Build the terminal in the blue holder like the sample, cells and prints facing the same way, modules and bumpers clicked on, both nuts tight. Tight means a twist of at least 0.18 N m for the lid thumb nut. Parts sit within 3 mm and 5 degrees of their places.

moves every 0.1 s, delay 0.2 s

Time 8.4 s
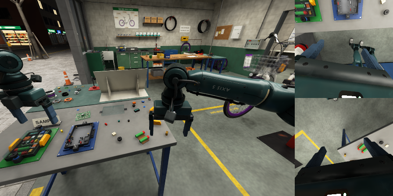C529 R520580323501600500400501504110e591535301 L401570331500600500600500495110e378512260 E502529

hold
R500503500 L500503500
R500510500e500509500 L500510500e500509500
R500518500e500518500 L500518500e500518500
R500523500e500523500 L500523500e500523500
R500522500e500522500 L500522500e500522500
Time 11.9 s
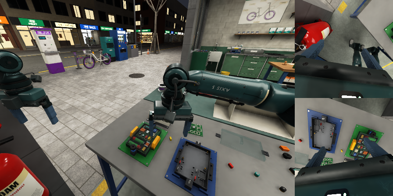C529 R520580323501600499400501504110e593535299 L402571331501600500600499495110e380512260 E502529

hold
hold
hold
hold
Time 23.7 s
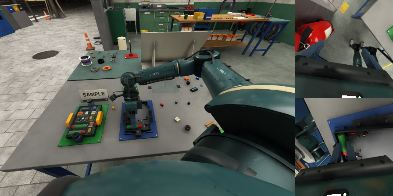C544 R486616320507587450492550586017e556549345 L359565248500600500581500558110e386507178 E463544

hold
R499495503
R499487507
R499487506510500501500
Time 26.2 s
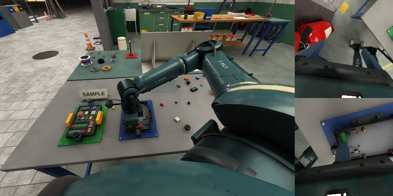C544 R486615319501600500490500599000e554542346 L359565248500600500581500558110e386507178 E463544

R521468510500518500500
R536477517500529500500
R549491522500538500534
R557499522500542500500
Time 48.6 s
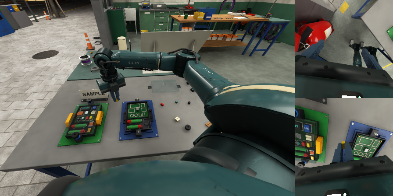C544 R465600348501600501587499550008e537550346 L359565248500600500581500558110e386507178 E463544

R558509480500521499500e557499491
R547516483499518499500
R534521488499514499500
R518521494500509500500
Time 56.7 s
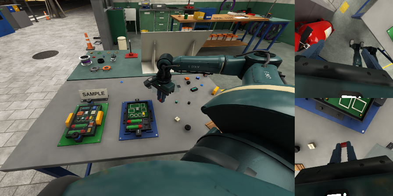C544 R518608355501600500439501579017e590546331 L359565248500600500581500558110e386507178 E463544

R453500467500528500500
R460504472500524500500
R470507478500519500500e470504511
R483510487500513500500
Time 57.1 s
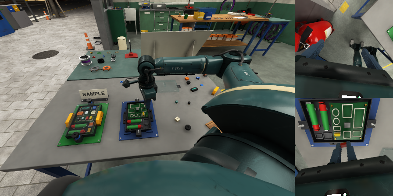C544 R499606341501600500474501597017e576549339 L360565248500600500581500558110e386507178 E463544

R492510495500507501500
R498508499
R500505500500501500500
R500503500
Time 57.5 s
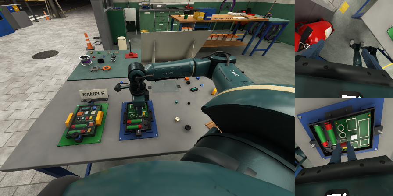C544 R492610336501600500490501600017e567551342 L359565248500600500581500558110e386507178 E463544

R500502500
hold
hold
R500500500
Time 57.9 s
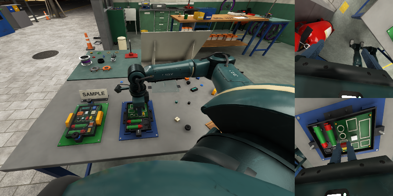C544 R492611336501600500491501600017e567551342 L359565248500600500581500558110e386507178 E463544

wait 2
R501503500
R501506501
R501508501
R500507500
R500506500
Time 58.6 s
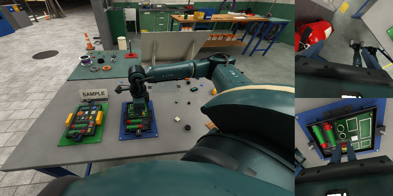C544 R492612337501600500491501600017e567552342 L359565248500600500581500558110e386507178 E463544

R500506500
hold
hold
R500504500
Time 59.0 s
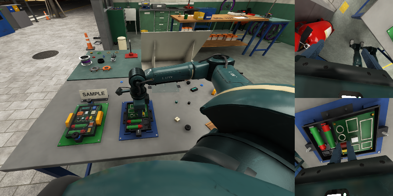C544 R492615337501600500491501600017e567553342 L359565248500600500581500558110e386507178 E463544

R500506500
R500510500
R500514500
R500516500
R500517500
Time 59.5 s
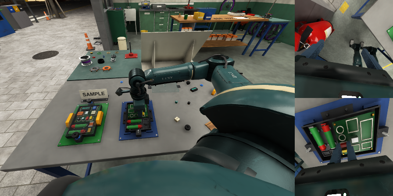C544 R492615337501600500491500600017e567553342 L359565248500600500581500558110e386507179 E463544

hold
R501515500
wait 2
R500509500
R500504500500500500500
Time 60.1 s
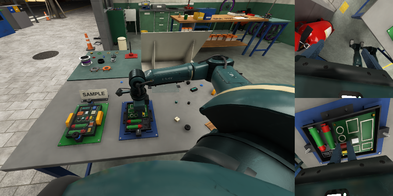C544 R492616337501600500491500600017e567554343 L359565249500600500581500558110e386507179 E463544

R500502500
R500501500500500500510
R500500500500500500505
R500499500
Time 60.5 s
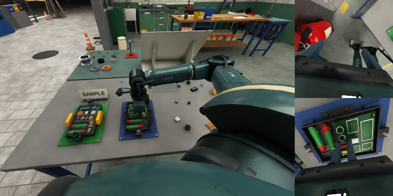C544 R492616337501600500491500600018e567553342 L359565248500600500581500558110e386507178 E463544

R500494500
R500489500
R500490500
R499495500
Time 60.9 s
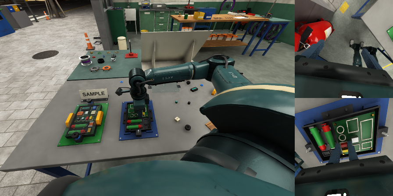C544 R492614337501600500491500600022e567553342 L359565248500600500581500558110e386507178 E463544

R499499500499500499500
R500500500
R500500500500500500500
R500500500500500500478
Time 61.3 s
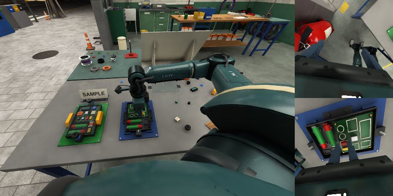C544 R492612337502600500491501600022e567552342 L359565248500600500581500558110e386507178 E463544

R500500500500500500500
hold
hold
R500501500
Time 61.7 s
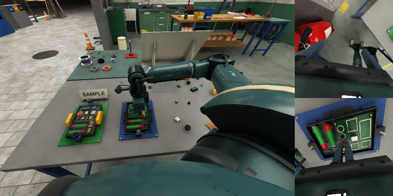C544 R492612337501600500491501600003e567552342 L359565248500600500581500558110e386507178 E463544

R500504500
R500507500
R500509500
R500510500
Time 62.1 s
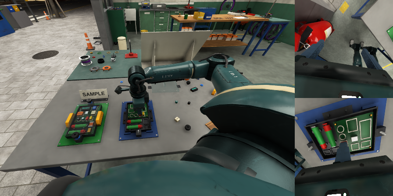C544 R492613337501600500491500600000e567552342 L359565248500600500581500558110e386507178 E463544

R500514500
R500517500
R501518500
hold
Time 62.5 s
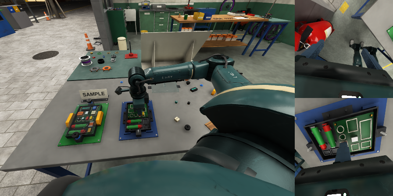C544 R492614337501600500491500600000e566553343 L359565249500600500581500558110e386507179 E463544

hold
R500509499
R503500500
R517490505
R534481511
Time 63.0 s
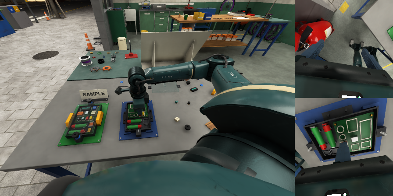C544 R492613337501600500491500600000e567553342 L359565248500600500581500558110e386507178 E463544

R548484517
R556493520500500500530
R560499521
R560500521
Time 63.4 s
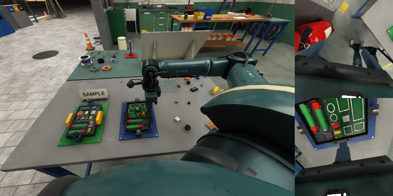C544 R508608342501600500491500600000e579549337 L359565248500600500581500558110e386507178 E463544

R560500521
R560500521500500500500
R560500521
R559501521
